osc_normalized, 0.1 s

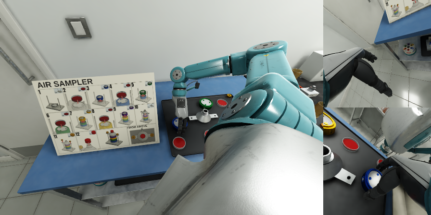R 268 -409 877, 0 0 -100, -59 81 0, 86, tips 16 -4 125, 22 97 125, 4 97 125. L 364 196 892, -6 0 -100, -100 0 6, 96, tips 15 12 123, 21 -106 124, 4 -106 125. Base. Head -53 46. Camera 118 -64 1361, 42 -55 -72, -80 -61 0

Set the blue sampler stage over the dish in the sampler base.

[0.000, 0.000, 0.000, 0.000, 0.000, 0.000, -0.76, 0.000, 0.000, 0.000, 0.000, -0.010, 0.000, 0.000, -0.010, 0.000, 0.000, 0.000, 0.000, 0.000, 0.000, 0.000, -1.00, 0.000, 0.000, 0.000, 0.000, 0.000, 0.000, 0.000, 0.000, 0.000, 0.000, 0.000, 0.000, 0.000, 0.000]
